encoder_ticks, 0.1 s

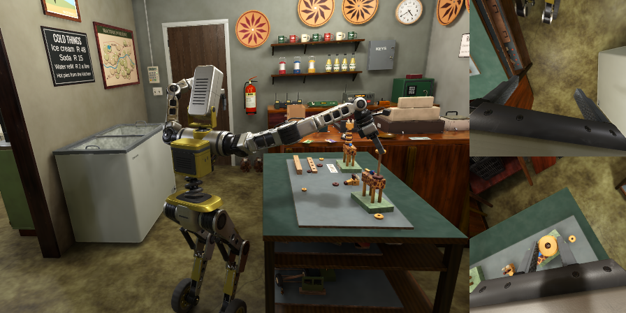R joints 43 116 -36 57 -94 83 29, 165 -812 276, 10 -49 -87, -98 -19 0, 36. L joints 148 23 -129 68 140 -104 32, 448 191 368, 0 0 -100, 0 100 0, 110. Torso joints 347. Base. Camera -1117 -907 635, 81 50 -30, 52 -86 -5
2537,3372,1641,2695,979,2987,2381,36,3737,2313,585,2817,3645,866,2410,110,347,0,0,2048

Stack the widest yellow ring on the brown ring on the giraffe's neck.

2575,3369,1597,2719,972,2973,2395,32,3737,2314,585,2818,3644,867,2411,110,348,0,0,2048
